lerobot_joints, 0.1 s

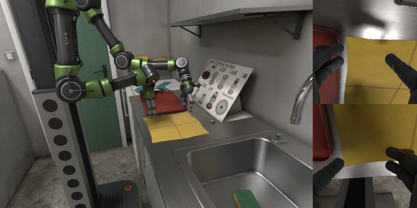R joints -16 -16 112 39 -87 104, 345 -72 53, 0 0 -100, 6 -100 0, 62, tips 0 -40 145, 12 39 146, -12 39 146. L joints -23 22 67 37 -73 112, 565 -57 52, 0 0 -100, 7 -100 0, 62, tips 0 40 146, 12 -39 147, -12 -39 147. Torso joints 816. Base. Camera 230 -976 453, 16 92 -36, 98 -19 -6
{"right_j1.pos": -16.5, "right_j2.pos": -15.8, "right_j3.pos": 112.1, "right_j4.pos": 38.9, "right_j5.pos": -86.6, "right_j6.pos": 103.8, "right_grip.pos": 49, "right_thumb_x.pos": 0.0, "right_thumb_y.pos": -40.4, "right_thumb_z.pos": 145.0, "right_index_x.pos": 11.5, "right_index_y.pos": 38.6, "right_index_z.pos": 146.4, "right_middle_x.pos": -11.5, "right_middle_y.pos": 38.6, "right_middle_z.pos": 146.4, "left_j1.pos": -23.3, "left_j2.pos": 22.5, "left_j3.pos": 67.2, "left_j4.pos": 36.7, "left_j5.pos": -72.6, "left_j6.pos": 111.6, "left_grip.pos": 49, "left_thumb_x.pos": 0.0, "left_thumb_y.pos": 39.8, "left_thumb_z.pos": 145.6, "left_index_x.pos": 11.5, "left_index_y.pos": -38.9, "left_index_z.pos": 146.5, "left_middle_x.pos": -11.5, "left_middle_y.pos": -39.1, "left_middle_z.pos": 146.8, "t1.pos": 815.9, "forward.pos": 0.0, "left.pos": 0.0, "turn_left.pos": 0.0}

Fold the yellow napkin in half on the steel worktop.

{"right_j1.pos": -17.4, "right_j2.pos": -15.7, "right_j3.pos": 112.1, "right_j4.pos": 38.6, "right_j5.pos": -86.2, "right_j6.pos": 104.5, "right_grip.pos": 49, "right_thumb_x.pos": 0.0, "right_thumb_y.pos": -40.6, "right_thumb_z.pos": 145.0, "right_index_x.pos": 11.5, "right_index_y.pos": 39.0, "right_index_z.pos": 146.4, "right_middle_x.pos": -11.5, "right_middle_y.pos": 39.0, "right_middle_z.pos": 146.4, "left_j1.pos": -22.9, "left_j2.pos": 22.0, "left_j3.pos": 67.9, "left_j4.pos": 36.9, "left_j5.pos": -73.0, "left_j6.pos": 111.4, "left_grip.pos": 49, "left_thumb_x.pos": 0.0, "left_thumb_y.pos": 39.5, "left_thumb_z.pos": 145.5, "left_index_x.pos": 11.5, "left_index_y.pos": -39.3, "left_index_z.pos": 146.5, "left_middle_x.pos": -11.5, "left_middle_y.pos": -39.3, "left_middle_z.pos": 146.8, "t1.pos": 815.9, "forward.pos": 3.4, "left.pos": -45.3, "turn_left.pos": -1.3}
